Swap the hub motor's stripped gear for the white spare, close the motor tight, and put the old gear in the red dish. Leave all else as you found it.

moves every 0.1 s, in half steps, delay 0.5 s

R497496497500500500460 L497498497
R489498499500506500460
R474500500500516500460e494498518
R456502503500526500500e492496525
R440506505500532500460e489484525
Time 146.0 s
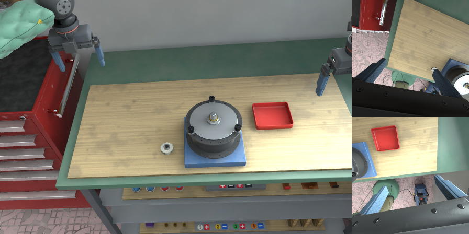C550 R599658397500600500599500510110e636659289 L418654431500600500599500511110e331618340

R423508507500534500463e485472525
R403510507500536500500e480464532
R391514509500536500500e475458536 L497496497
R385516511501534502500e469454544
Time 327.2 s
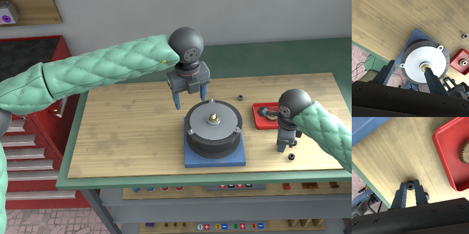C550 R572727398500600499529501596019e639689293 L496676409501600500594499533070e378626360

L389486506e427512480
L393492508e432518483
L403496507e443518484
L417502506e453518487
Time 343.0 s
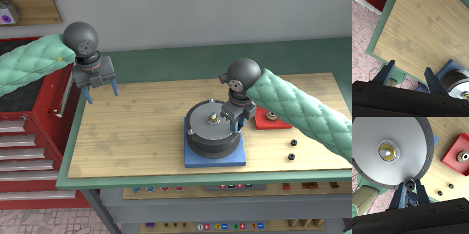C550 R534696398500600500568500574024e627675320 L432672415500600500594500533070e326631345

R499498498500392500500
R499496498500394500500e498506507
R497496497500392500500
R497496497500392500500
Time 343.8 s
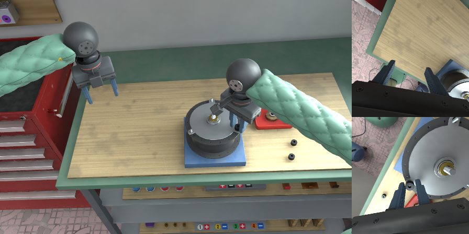C550 R534696398500600499429500570024e626677321 L432673415500600500594500533070e326631345

R496496498500558500500
R499496498500600500500e497490503
R497496497500608500500
R497496497500608500500
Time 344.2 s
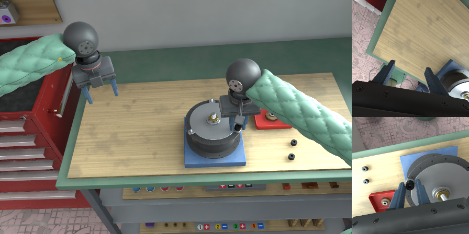C550 R533696397500600500400500495024e626678321 L432673415500600500594500533070e326631345

R497496497500606500500
R497496497500608500500e495496507
R496496498500606500500
R496496498500610500500e494494508
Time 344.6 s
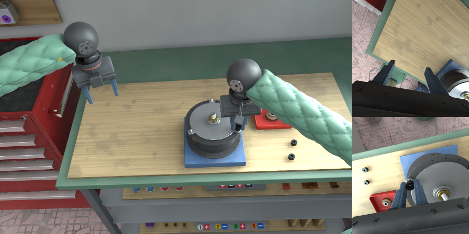C550 R534696397500600500400500508018e627678321 L432673415500600500594500533070e326631345

R496496498499610498500
R496496498499608498500e495492507
R496496498500610500500
R496496498500608500500
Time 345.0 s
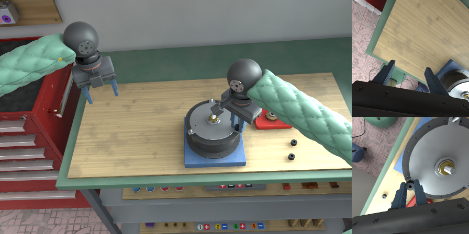C550 R534696397500600500437500578018e627677321 L432672415500600500594500533070e326631345

R497496500500606500500e495494507
R497496500500608500500
R497496500500610500500
R497496500500610500500e495496507
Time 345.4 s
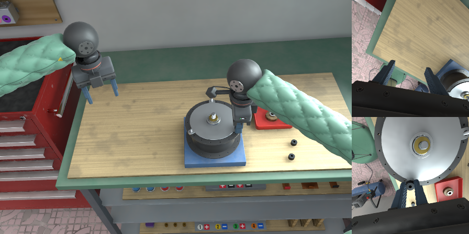C550 R534696397500600500515500599018e627676320 L432672415500600500594500533070e326631345

R497496500500608500500
R497496500500608500500e494494508
R497496500500608500500
R497496500500608500500e494492508
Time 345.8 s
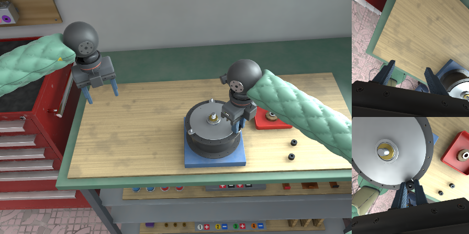C550 R534696397500600500576500565018e627674320 L432672415500600500594500533070e326631345

R497494500499608498500
R497496500499610498500
R497496500502608499500e497490503
R499496498502608499500
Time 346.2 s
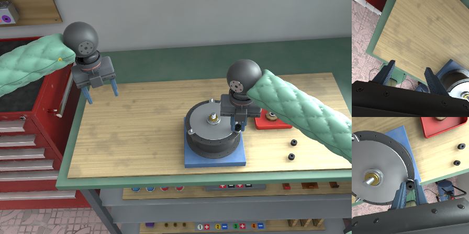C550 R534696397500600500599500489018e627673319 L432673415500600500594500533070e326631345

R499496498502598499510
R499496498500526500506
R499496498500440500500
R499496498502402499500e495502509
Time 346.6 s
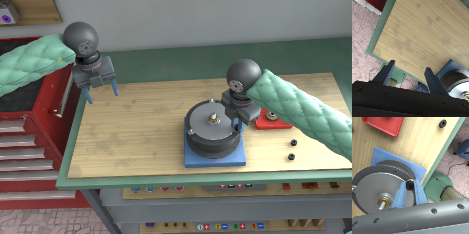C550 R534696397500600499559500419018e627672319 L432672415500600500594500533070e326631346

R499496498502394499500
R497494497500392500500
R497496497500392500500e495508512
R499498498500392500500
